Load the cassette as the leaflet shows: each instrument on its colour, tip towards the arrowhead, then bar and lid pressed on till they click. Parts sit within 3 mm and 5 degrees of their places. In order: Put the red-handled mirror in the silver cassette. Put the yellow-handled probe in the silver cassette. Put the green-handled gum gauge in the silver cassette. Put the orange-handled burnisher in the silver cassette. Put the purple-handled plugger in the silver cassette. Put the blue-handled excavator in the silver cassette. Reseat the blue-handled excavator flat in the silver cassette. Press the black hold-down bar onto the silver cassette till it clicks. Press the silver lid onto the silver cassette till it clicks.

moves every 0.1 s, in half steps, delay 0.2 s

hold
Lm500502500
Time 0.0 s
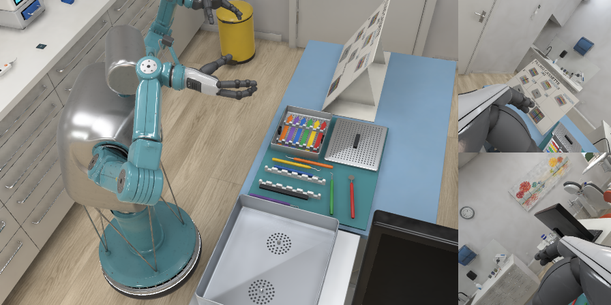C549 R491686477586511550549511414096t515488623i521606624m504606625e430712412 L476729605550528418419480444096t515512623i521394624m504394625e403775653

Li498500500m500519499
Li496500500m500544485
Li495500500m501556462
Li496500500m502543456
Lm502520467
hold
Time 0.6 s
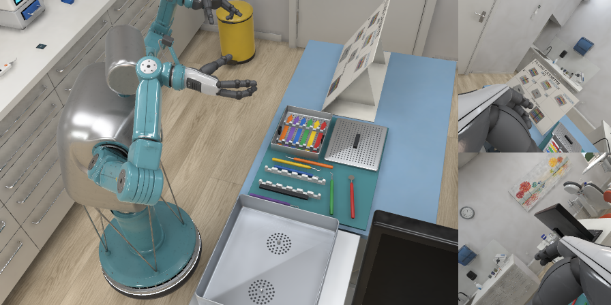C549 R491686477586510550549511414096t515488623i521606624m504606625e430712412 L476729605550528418419481444077t515512623i517395624m505446601e403775653

Lm500502493
Lm500500495
R498496500 L500496500
R496488500e504494502 L498488500e502490500
R496476500e504486504 L496476500e502482498
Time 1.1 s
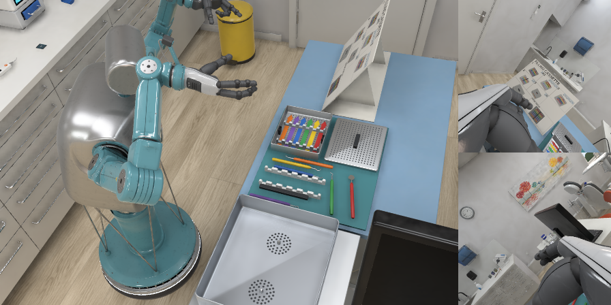C549 R491686476586510550549511413096t515488623i521606624m504606625e430712412 L476729605550528418419481444072t515512623i516395624m506457575e403775653

R496466500e502476504 L496466500e498470498
R496458500500500498500e498468504 L498458500e494458500
R498450500e494462506 L498450500500500498500e492450502
R500446502e494462508 L498446500e494446504
R500454502e496466508 L500456500e494452502
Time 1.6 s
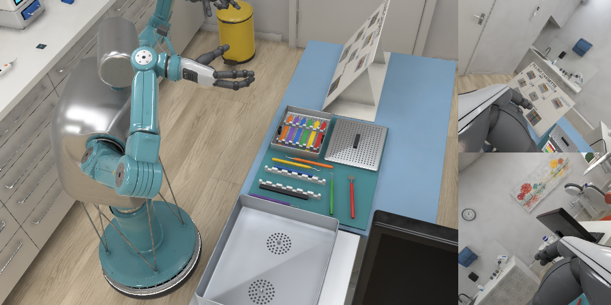C549 R489677476586510550549510413096t515488623i521606624m504606625e430707413 L475720605550527418419481444072t515512623i516395624m506456574e403768653

R500462500e494468502 L500464500e494460500
R500464498e494468502 L500462500e492460500
R500464500e494466502 L500462500e492458500
R500462500e494464502 L500460500e492456500
R500458500e492462502 L500458500e492454500
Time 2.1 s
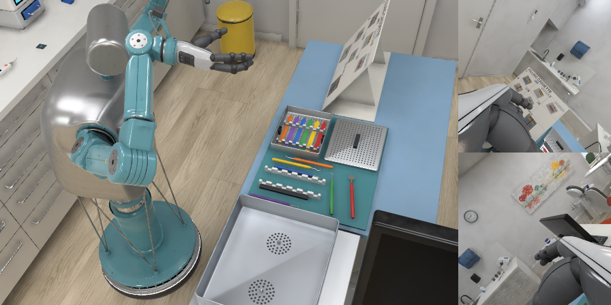C549 R489665477586510550549510414096t515488623i521606624m504606625e429697414 L475708605550527418419481444072t515512623i516395624m506456574e401755653

R500460500e492462502 L500460500e492454500
R500460500e494464504 L500460500e492456500
R502462500e494464504 L502462500e494456500
R502460500e494464504 L502462500e494456500
R502462500e496466502 L500462502e494458500
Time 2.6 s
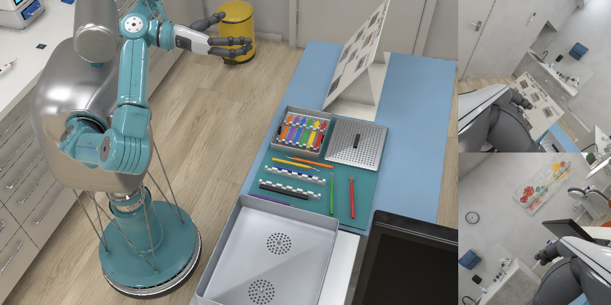C549 R489654477586510550549510413096t515488623i521606624m504606625e427687415 L475697605550527418419481444072t515512623i516395624m506456574e398743654

R500462500e496464502 L500462500e494458500
R500460500e494462502 L500460500e494454500
R502460500e494462504 L502458500e496454500
R502462500e496466504 L502460500e496456500
R502466500e498468502 L502466500e496460500
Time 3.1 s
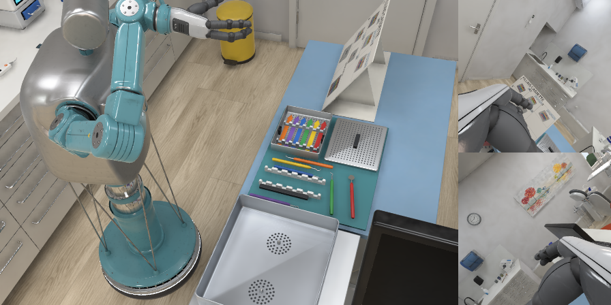C549 R490643477586510550549510413096t515488623i521606624m504606625e425677416 L475687605550527418419481444072t515512623i516395624m506456574e397731654

R502464500500500502500e498466502 L502466500500500502500e496460500
R502466500e498466502 L502466500e498464498
R502474500e498472498 L500474500e500474496
R502486500e502486498 L502486500e502488496
R504496500 Le502496498
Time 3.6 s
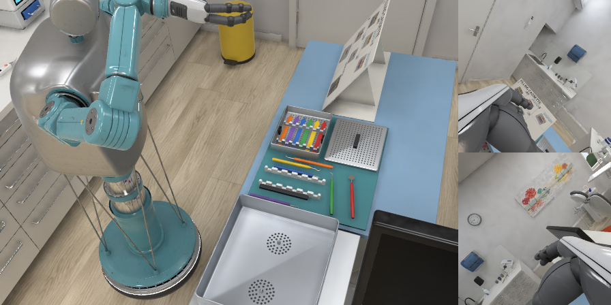C549 R490634477586510550549511414096t515488623i521606624m504606625e424668417 L476677605550527418419481444072t515512623i516395624m506456574e396720654

hold
hold
hold
hold
B500499499
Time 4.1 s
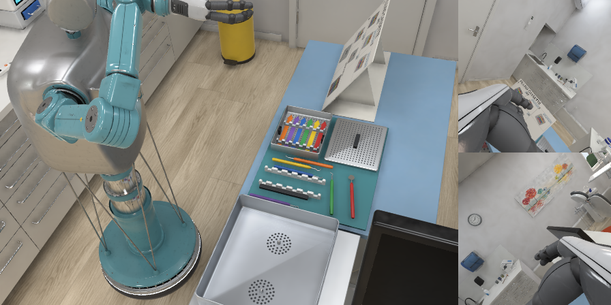C549 R491633477586511550549511413096t515488623i521606624m504606625e425666417 L476676605550528418419481444072t515512623i516395624m506456574e396719653

B503497493
B507492482
B511487471
R504502492 B515482461
B518477452
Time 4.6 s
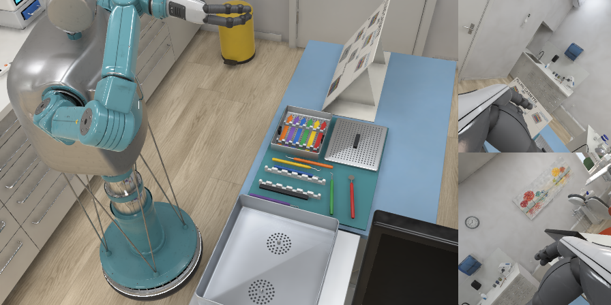C549 R490633470588510547546510412096t515488623i521606624m504606625e423666414 L481676599547527416417481448072t515512623i516395624m506456574e401718650

B521473444
B523470437
B525468431
B526466427
B527464425
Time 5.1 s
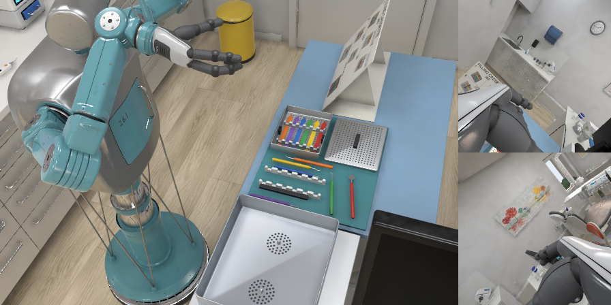C549 R487633429596510527526511404096t515488623i521606624m504606625e410666390 L504676556528528408408481466072t515512623i516395624m506456574e434718627

B527464424
B527464425
B526465427
B525467430
B523470435
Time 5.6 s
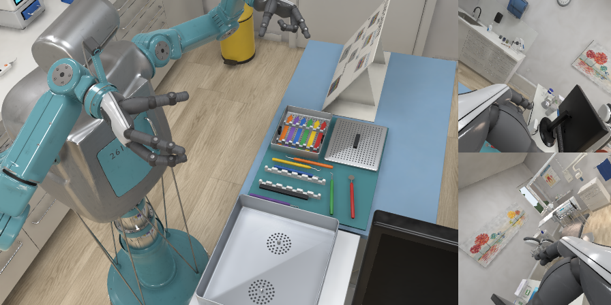C549 R467633375599510498497511401096t515488623i521606624m504606625e382666361 L521676492500528404402480494072t515512623i516395624m506456574e474718581

B521473443
B518477451
B515481459
B511486469
B508491480
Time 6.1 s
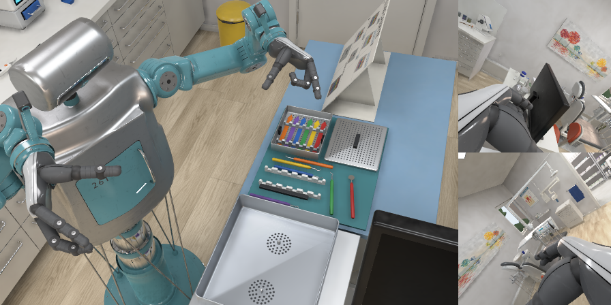C549 R441633339596510476475511404096t515488623i521606624m504606625e354666344 L520676441478528406403481517072t515512623i516395624m506456574e495718536

B504496490
hold
hold
hold
hold
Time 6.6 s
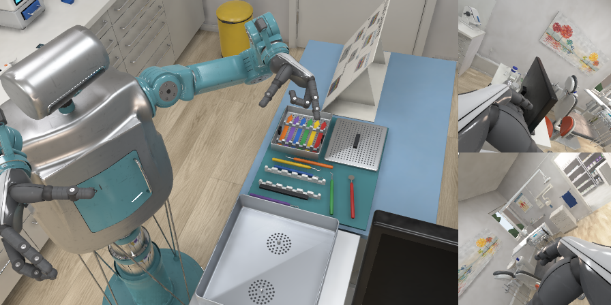C549 R434633333595510471470511405096t515488623i521606624m504606625e345666341 L518676430473528408404481522072t515512623i516395624m506456574e500718522

L500488498t500499500i500505501
L500478500t500494501i500511501
L500482502t500489501i500516501
Lt500485501i500514500
Lt500486500i500513500
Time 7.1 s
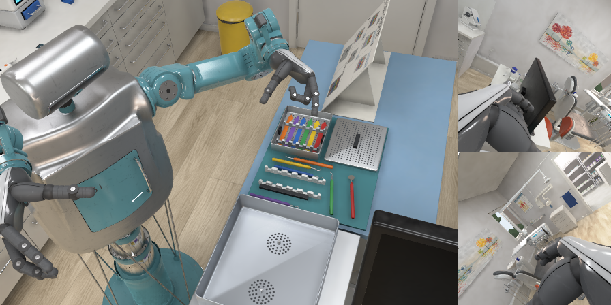C549 R434633333595510471470511405096t515488623i521606624m504606625e345666341 L518673430473528408404481522064t515509624i516403625m506456574e500715523

Lt500488500i500513500
Lt500487500i500513500
Lt500487500i500512500
Lt500488500i500512500
Lt500491500i500511500
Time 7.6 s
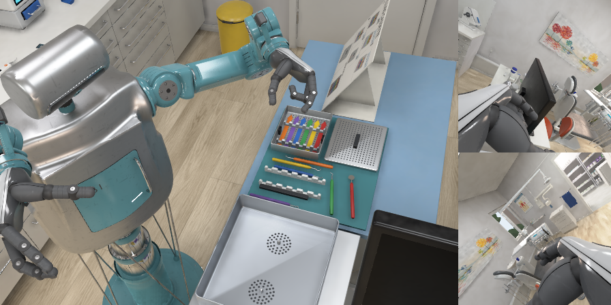C549 R434633333595510471470511405096t515488623i521606624m504606625e345666341 L518673430473528408404481522034t515489624i516424625m506456574e500715523

Lt500491500i500504500
L504504500500498500500t500491500i500504500
L520518497504494498500t500499500i500503500
L542538492510490494500t500491498i501514497m500500498
L564562489515486489500t500498500i500501500m500500501
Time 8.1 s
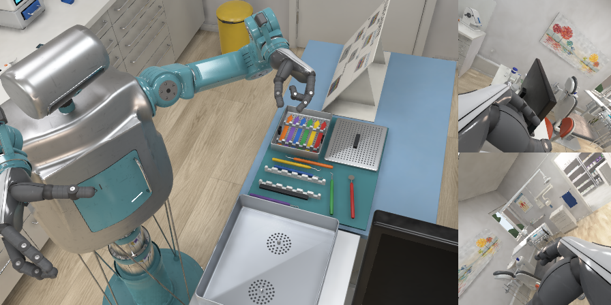C549 R434633333595510471470511405096t515488623i521606624m504606625e345666341 L519674430474528407404481521014t515474624i516435625m506456574e500715523

L582588492521480487500t500493499i500505499m500500499
L596614497529476483500t501485496i502511496m500500498
L598638505539476478500t500500501i499496501m500500501
L597658517547476474500m500500501
L588672534555480471500m500500502
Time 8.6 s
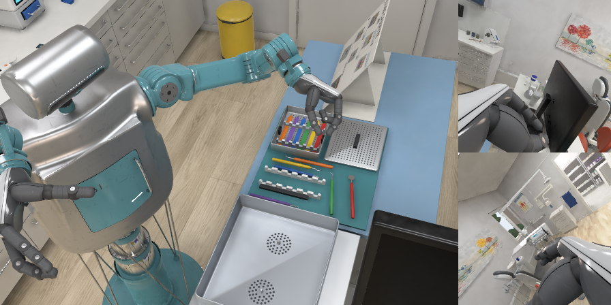C549 R434633333595510471470511405096t515488623i521606624m504606625e345666341 L540697429494548413400491502000t516463622i517447623m506456572e499720523

L572680546561484471500
L555676557565490471500t500501500
L537666564567496473500
L523650567565502475500e473530513
L509628564559506479500e473530513
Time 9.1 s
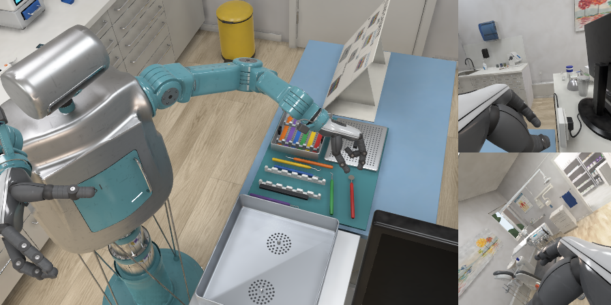C549 R434633333595511471470511405096t515488623i521606624m504606625e345666341 L561745441521584450402520491008t515470625i515437625m506456574e493729525

L501602556549506484500
L496576544539506488500
L495550530528506493500
L497526516514504495500
L498508506
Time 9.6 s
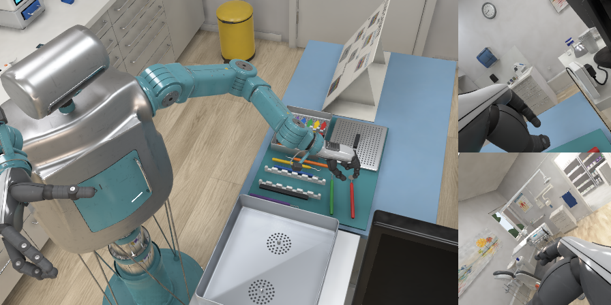C549 R434633333595510471470511405096t515488623i521606624m504606625e345666341 L563774458534593490407535510008t515470625i515437625m506456574e487735529

hold
hold
L514528499503500516500
L526556499505500530500
L532566500506498536500
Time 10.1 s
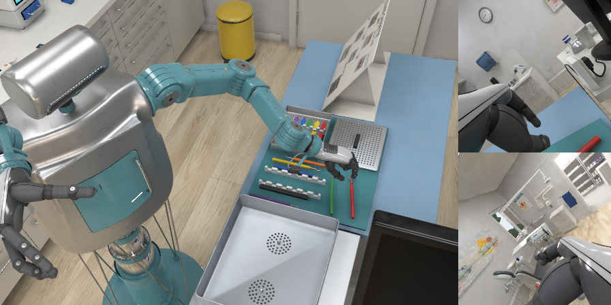C549 R434633333595510471470511405096t515488623i521606624m504606625e345666341 L563776459534594493407535512008t515470625i515437625m506456574e486735530

L530564501506498534500
L524556501505500530500
L518546499505500524500
L510526500503500512500
hold
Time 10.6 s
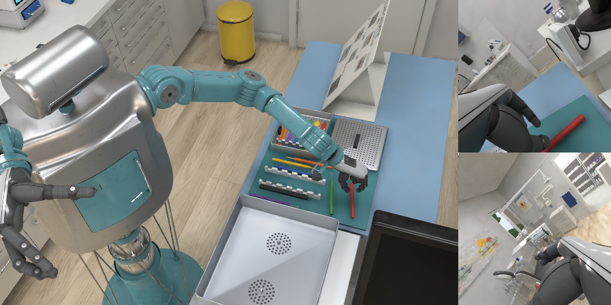C549 R434633333595510471469511405096t515488623i521606624m504606625e345666341 L569793460505600499401505513008t515470625i515437625m506456574e493737519

L500500500500500500500
hold
hold
L500518500
L498534500
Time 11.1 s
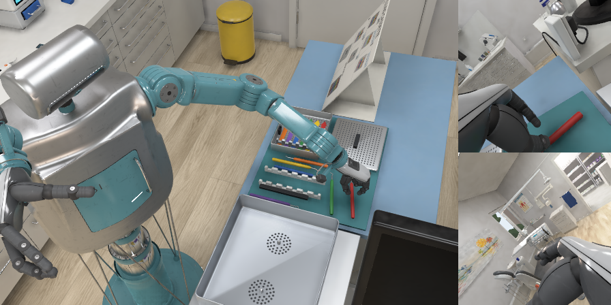C549 R434633333595510471470511405096t515488623i521606624m504606625e345666341 L570795459501600500401501513008t515470625i515437625m506456574e494738515

L498536500
L500528500
L500522500
L500518498
L500510500
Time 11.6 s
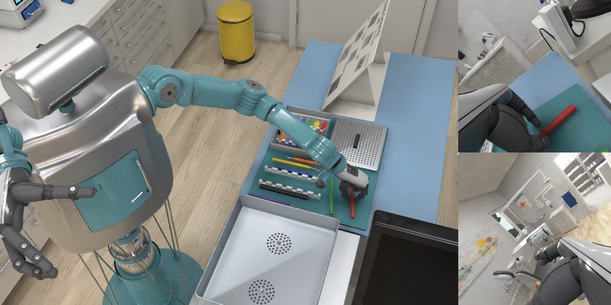C549 R434633333595510471470511405096t515488623i521606624m504606625e345666341 L570803459501600500401501513008t515470625i515437625m506456574e493741514

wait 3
L500504500
L500502500t500497500i500503500
L500500500t500494500i501505500
Li501505500
Lt500494500i501506500
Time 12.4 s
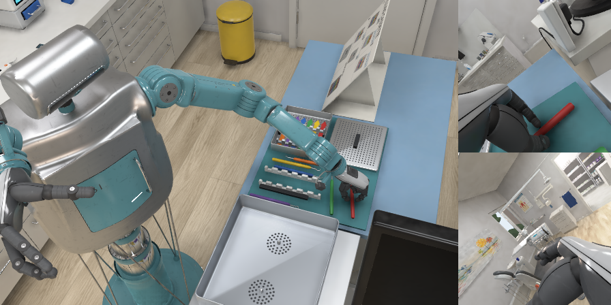C549 R434633333595510471470511405096t515488623i521606624m504606625e345666341 L570804459501600500401501513008t515470625i515438626m506456574e493742513

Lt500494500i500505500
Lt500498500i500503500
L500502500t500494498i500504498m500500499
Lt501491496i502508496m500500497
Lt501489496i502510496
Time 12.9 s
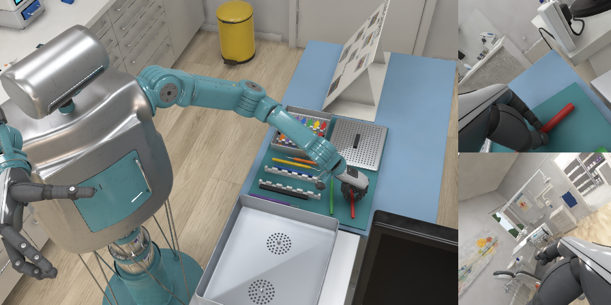C549 R434633333595510471470511405096t515488623i521606624m504606625e345666341 L570803459501600500401501513001t515465625i516443626m506456574e493742513

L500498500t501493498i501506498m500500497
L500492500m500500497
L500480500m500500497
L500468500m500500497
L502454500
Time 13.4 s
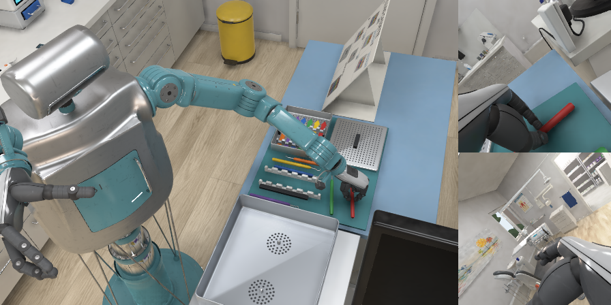C549 R434633333595510471470511405096t515488623i521606624m504606625e345666341 L570803459501600500401501513000t515464625i516443625m506456570e493742513

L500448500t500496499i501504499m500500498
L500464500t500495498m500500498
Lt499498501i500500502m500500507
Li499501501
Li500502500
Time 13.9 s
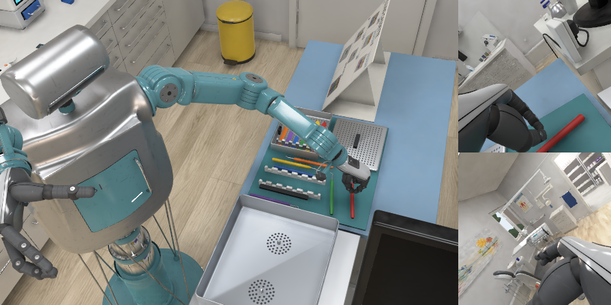C549 R434633333595510471470511405096t515488623i521606624m504606625e345666341 L570793459501600500401501513000t516459623i517448624m506456567e495737516

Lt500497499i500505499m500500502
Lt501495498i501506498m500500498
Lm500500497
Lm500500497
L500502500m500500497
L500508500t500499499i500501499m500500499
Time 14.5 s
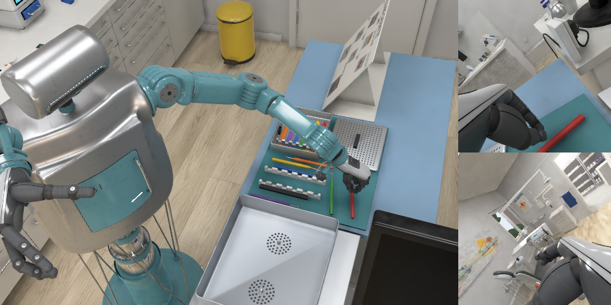C549 R434633333595510471470511405096t515488623i521606624m504606625e345666341 L570793459501600500401501513000t515460624i517449625m506456572e495737516

L500516500t500506500i499493501m500500502
L500512500t500510500i499487501m500500504
Li499489500
hold
hold
